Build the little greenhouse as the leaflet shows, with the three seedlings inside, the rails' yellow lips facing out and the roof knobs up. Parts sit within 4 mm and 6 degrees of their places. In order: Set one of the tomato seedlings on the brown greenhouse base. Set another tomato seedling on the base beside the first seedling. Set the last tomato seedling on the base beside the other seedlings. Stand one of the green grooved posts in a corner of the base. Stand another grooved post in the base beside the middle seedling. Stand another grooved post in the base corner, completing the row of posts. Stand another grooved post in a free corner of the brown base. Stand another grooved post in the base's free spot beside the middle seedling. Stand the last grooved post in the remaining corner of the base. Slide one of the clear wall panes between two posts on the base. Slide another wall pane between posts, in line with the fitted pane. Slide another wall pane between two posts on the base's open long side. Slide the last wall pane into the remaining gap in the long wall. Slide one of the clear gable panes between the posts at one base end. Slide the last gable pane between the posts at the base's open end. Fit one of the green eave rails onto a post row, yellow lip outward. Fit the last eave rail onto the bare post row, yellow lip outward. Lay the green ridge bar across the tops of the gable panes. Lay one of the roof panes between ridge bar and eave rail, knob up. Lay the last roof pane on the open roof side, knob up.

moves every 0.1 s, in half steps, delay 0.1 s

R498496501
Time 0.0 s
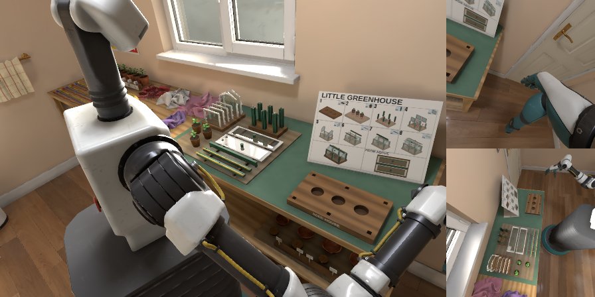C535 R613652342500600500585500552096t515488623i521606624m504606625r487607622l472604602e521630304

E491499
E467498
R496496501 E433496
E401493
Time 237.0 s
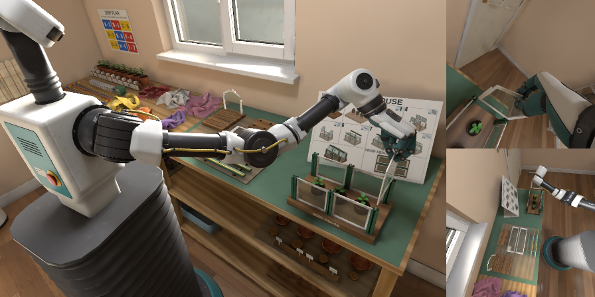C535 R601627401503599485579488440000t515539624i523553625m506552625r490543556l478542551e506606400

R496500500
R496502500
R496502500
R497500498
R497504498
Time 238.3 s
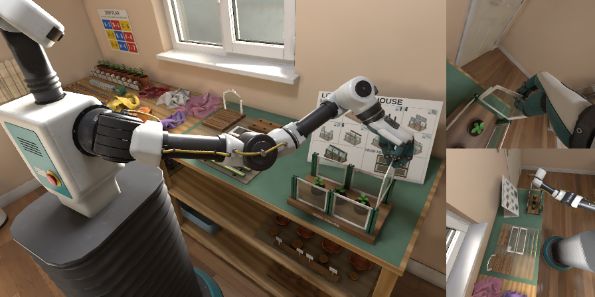C535 R601633401503599485579488440000t515539624i523553625m506552625r490543556l478542551e505608399

R496506500
R496502500
hold
hold
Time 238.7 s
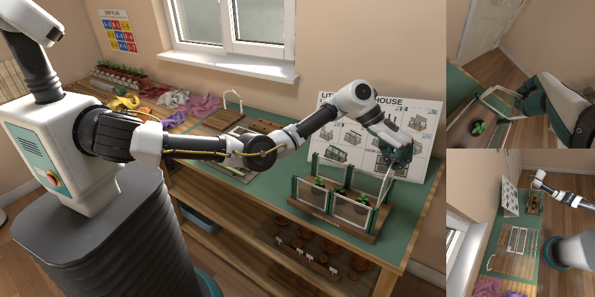C535 R601635402503599485579488440000t515539624i523553625m506552625r490543556l478542551e504609399

hold
R495510497
R495526497
R497538498
R496544500
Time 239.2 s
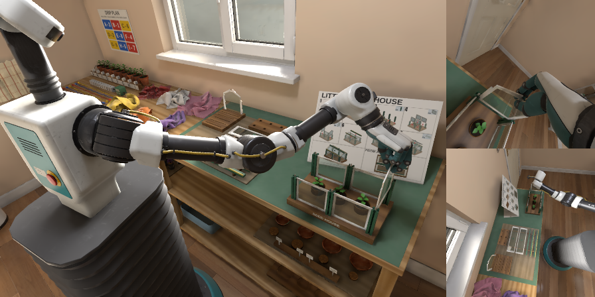C535 R601639401503599485579488440000t515539624i523553625m506552625r490543556l478542551e504611398

R496546500498502499500
R495548497
R496542500500500500500
R496534500
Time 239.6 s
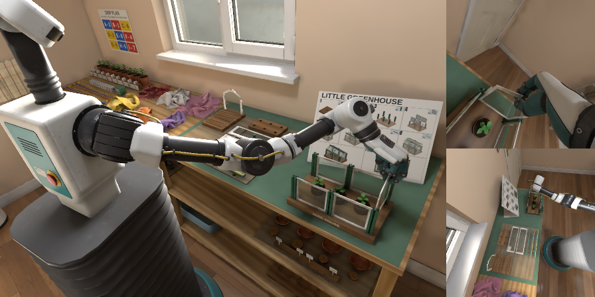C535 R601650401503599484578488439000t515539624i523553625m506552625r490543556l478542551e502613399

R496524500
R495518497
R495512497
R494506499
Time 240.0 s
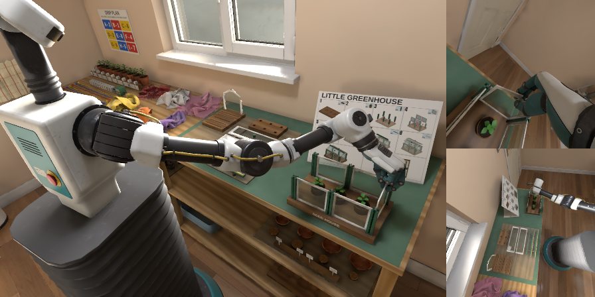C535 R601656401503599484579488439000t515539624i523553625m506552625r490543556l478542551e502614400

hold
hold
hold
R497498498
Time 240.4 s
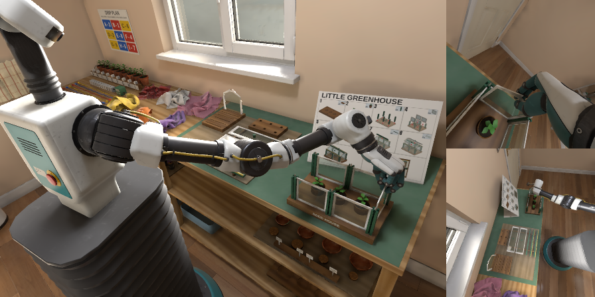C535 R601657401503599484578488439000t515539624i523553625m506552625r490543556l478542551e502614400

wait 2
Rt500509497i499496498m500496498
Rt500503499i500499499m500499499
Rt500499500i500501500m500501500
Rt500497500i500503500m500503500
Rt500495500i500505500m500505500
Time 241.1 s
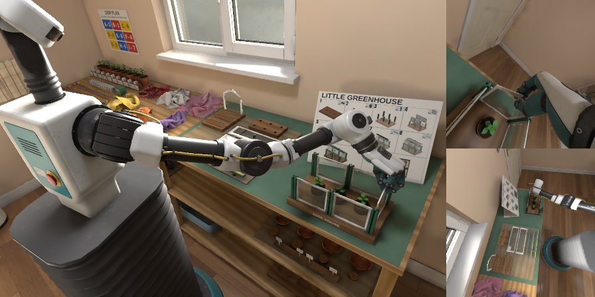C535 R601657401503599484579488439001t515538624i523555625m506553625r490543556l478542551e502614400

Rt500492500i500507500m500509500r500498504l501498503
Rt500495500m500506500l500499503
Rt500498500r500498507l500499504
R494490499r500499504l500499502
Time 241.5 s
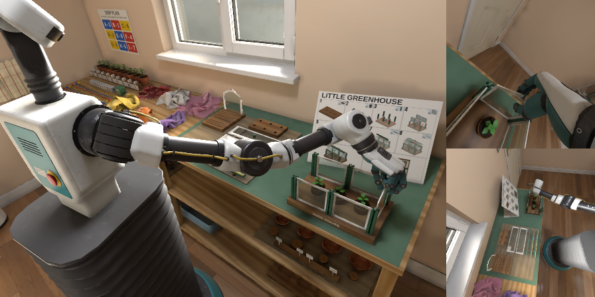C535 R601657401503599484579488439015t515532624i523561625m506561625r490542559l478541553e502614400

R494470499r500500504l501498504
R495446501t500501500r500500504l501499504
R488438521500494500500t500505499i500498499m500498499r500500502l501500502
R477444542500486500500t500499500i500501500m500501500r500499502l500500502
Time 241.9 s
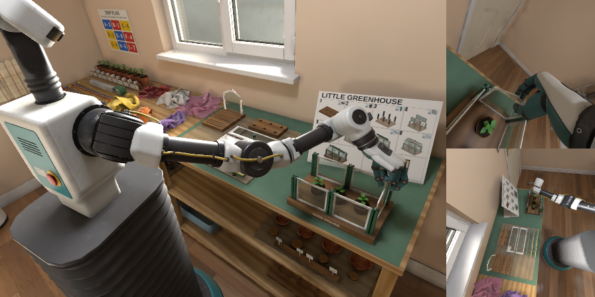C535 R601651402503599484579488440015t515532624i523562625m506561625r490541565l479539558e502614399

R466464568503476499500t500502500i500499500m500499500r500499500l500500501
R461484584503472499500t500506498i500497499m500497499r500500497l500500498
R458494592503470499500t501508498i500496499m500496499r500500497l501500497
R457494593504470500500t500497501i500501501m500501501r500500501l500500501
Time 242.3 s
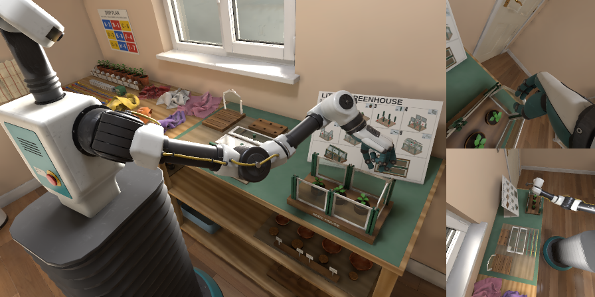C535 R594645417506599486588488454007t515537623i523559624m506559624r490540564l479539558e498620400

R457494593504470500500r500500502l500500502
R458494592505468499500m500503501r500500502
R458496592504468498500
R458496589503470499500
